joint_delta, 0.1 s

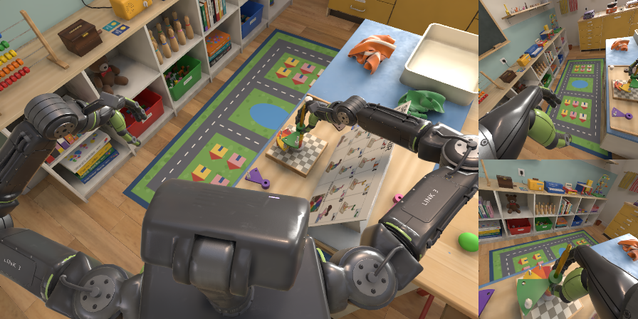R joints 104 57 -121 94 93 -27 39, 567 -239 917, -2 39 -92, 100 8 2, 22, tips 14 27 124, 23 64 125, 6 64 125, -10 43 56, -22 42 51. L joints 91 66 -53 121 89 -87 61, 424 217 1147, 0 -34 -94, -100 0 -1, 63, tips 15 -8 125, 24 -86 126, 6 -86 125, -10 -40 66, -21 -39 59. Torso joints 393. Base. Camera -59 -35 1713, 54 1 -84, -7 -100 -6

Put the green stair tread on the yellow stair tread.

R478500520482551496422485t500513497i499492498m501496499r500500500l501499501 L500499500500500500500501t500501500i500500500m500500500r500500500l500500500 B500500500
